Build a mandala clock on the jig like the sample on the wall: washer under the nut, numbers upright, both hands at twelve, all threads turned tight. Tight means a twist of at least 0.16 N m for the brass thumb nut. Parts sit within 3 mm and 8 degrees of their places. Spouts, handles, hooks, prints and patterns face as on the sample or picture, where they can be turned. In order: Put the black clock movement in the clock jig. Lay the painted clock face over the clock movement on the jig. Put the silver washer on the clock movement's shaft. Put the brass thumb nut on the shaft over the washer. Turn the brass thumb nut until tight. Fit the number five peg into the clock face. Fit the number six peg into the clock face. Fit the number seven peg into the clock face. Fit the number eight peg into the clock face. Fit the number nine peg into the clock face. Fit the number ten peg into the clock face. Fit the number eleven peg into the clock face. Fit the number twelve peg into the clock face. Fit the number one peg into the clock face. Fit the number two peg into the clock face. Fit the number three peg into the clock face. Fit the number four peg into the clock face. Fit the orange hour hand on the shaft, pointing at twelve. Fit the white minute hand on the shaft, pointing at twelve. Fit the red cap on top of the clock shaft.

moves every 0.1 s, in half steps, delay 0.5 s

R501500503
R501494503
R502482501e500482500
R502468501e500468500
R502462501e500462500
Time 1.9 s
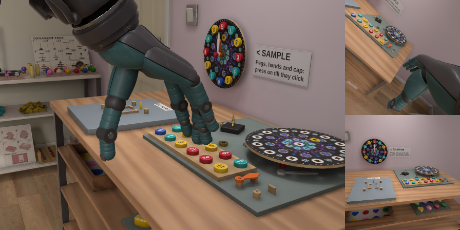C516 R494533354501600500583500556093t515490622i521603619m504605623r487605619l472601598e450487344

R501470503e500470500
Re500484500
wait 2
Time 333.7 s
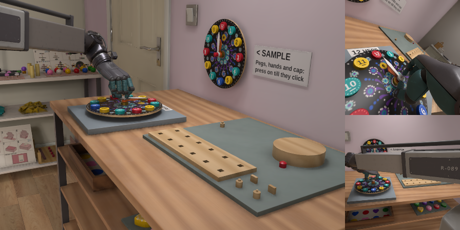C516 R459569551514599494575485435006t518530604i518565605m507535584r492530575l482531567e421521545

Ri500495499
Rt500502500
Rt500502500
Rt500502500
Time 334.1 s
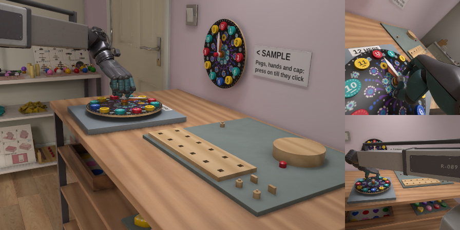C516 R459567552504600498576496435006t518530604i518565605m506536586r492531578l482532570e426516544

Rt500501499i501497499m500500499
Rt499500500i500501500m500501500
R503506499t500501500i500501500
R503512499m500500501
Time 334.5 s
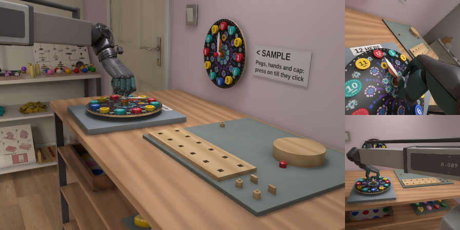C516 R459567552500600500576500435000t518535604i519559604m506536587r492531578l482532570e428515543

hold
hold
R501502498
hold
Rt500499501
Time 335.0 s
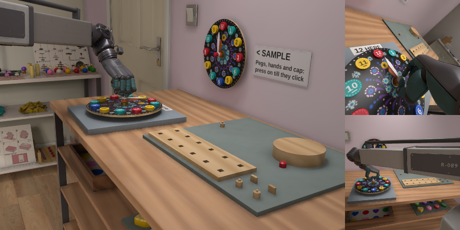C516 R459568552500600500576500435000t518537604i519559604m506537587r492531578l482532570e428516543

R503502499i500499500
hold
hold
R503508499
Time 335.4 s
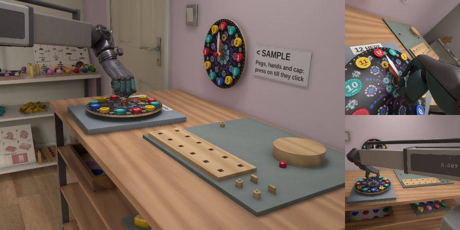C516 R459568552500600500576500435000t518538603i519559604m506536587r492531578l482532570e428516543

R502514501500498500500t499499501
R502518501t499499502
R501522498
R503526499
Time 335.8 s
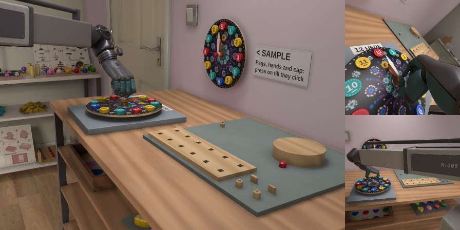C516 R459568552500600500576500435000t518537603i519559604m506536587r492531578l482532570e428516543

R503530499t500499502i500500501
Rt500502501i500497500m500500498r500500499l501500500
R503526499t501505499i501494498m500498496r500499496l501499497
R503516499t501509497i502490496m500498496l502499496
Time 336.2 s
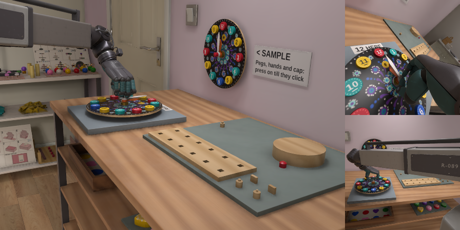C516 R459569552500600500577500436000t518537602i519559603m506536587r492531578l482532570e428517543

R503504499t501511497i502488495m500498496r500499496
R502492501m500498496r500499496l502500496
R502482501t501508497i502490495m500498496r500499496l501499496
R501484498t500497503i500500501m500501503r499501503l500500502
